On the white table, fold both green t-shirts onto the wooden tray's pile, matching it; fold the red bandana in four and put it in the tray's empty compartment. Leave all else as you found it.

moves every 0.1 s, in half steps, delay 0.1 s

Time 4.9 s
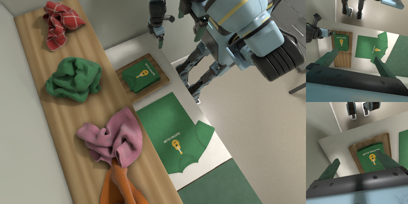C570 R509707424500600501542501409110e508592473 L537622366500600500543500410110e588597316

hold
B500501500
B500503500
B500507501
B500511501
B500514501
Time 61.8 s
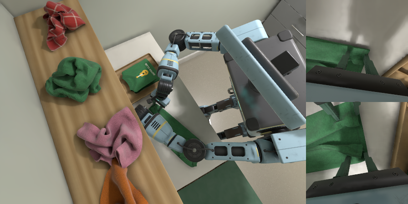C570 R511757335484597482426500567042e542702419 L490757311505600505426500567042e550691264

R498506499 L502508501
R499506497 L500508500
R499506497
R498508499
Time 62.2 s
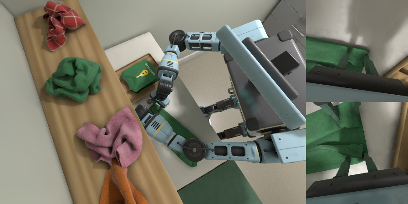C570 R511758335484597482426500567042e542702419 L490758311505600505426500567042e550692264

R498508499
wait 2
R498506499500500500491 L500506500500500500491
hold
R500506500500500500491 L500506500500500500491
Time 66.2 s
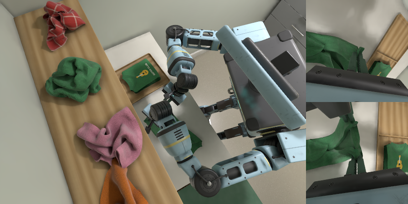C570 R520717327457589485428476565005e534685411 L499717304475597506428477565006e552673235

L501496498500500500500
hold
hold
hold
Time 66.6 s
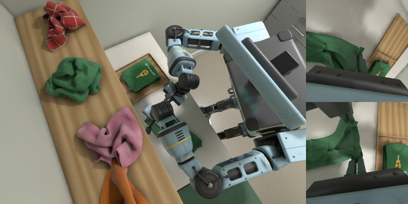C570 R520716327457589486428476565005e534684409 L500716303475597507428477565006e552673234

hold
R511502490501500503500 L511502490501500503500
R524504478 L524502478503500504500
R536504466503500504500e489494457 L535504468505500504500
R545508461505500504500e486468445 L539508463504500506500
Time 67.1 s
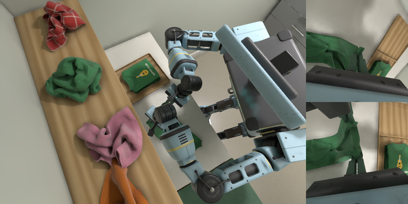C570 R522716325456588486428475565005e533684407 L502716301474596508428475565006e554673230

R546510458506500507500e485450438 L543512460504500506500
R546514460506498507500e490466438 L545514461505500504500
R545516461505498504500e497504437 L545516461506500505500
R545518461505500504500 L543518460504500506500
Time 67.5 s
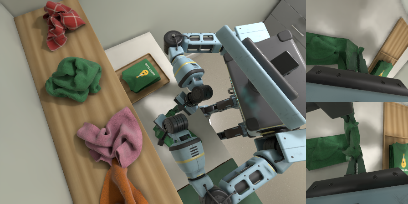C570 R533719315451587489429468563005e530677394 L512719292469594512429469564006e560676218

R544520463505500504500 L542520462504500506500
R544522463505500504500 L541524464505500504500
R541528464503500504500 L541528464505500504500
R540532466503500504500 L539532465503500504500
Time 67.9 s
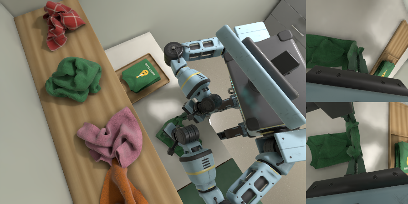C570 R542723307449585491431464562005e531680379 L521723284465593515431464562006e569679207

R539536468503500504500 L539536465503500504500
R538538467503500504500 L537538469e547514460
R537540469503500504500 L535540468501500503500e545512466
R537540469 L534540470501500503500e546514468
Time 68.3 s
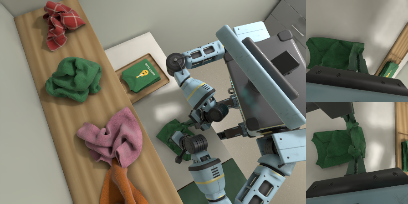C570 R550731300446584493432461562005e533685367 L530731277463591517432461562006e580683198

R534540470502500501500 L534542470504500502500e549514472
R534542470502500501500 L534542470
R533544471501500503500 L532544469501500503500
R533542471501500503500 L532544469
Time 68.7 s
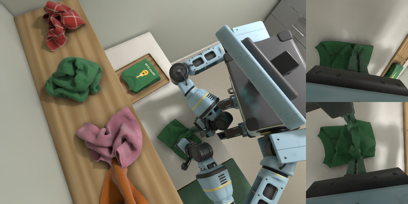C570 R558740293445584494432460561005e538690357 L537740270462591518432459561006e590686192

R533544471 L531544471
R532544473502500501500 L531542472502500501500
R525536479 L524536478
R518524486 L516524485
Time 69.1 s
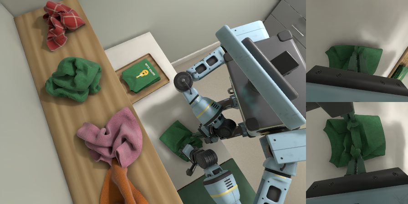C570 R564749287444583495433458561005e544696348 L544749264461590519433458561006e600689187

R508512493 L508512493
hold
hold
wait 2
R505502498 L504502495501498503500
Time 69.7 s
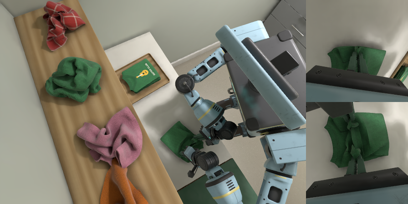C570 R566752286444583495433458561005e546698346 L545752263461590519433458561006e603689186

R511502494497500496500 L509504491
R518504491494500493500 L513504486
R519504489494500493500e507520503 L516504485
R516502490494498493500e508520502 L515504487
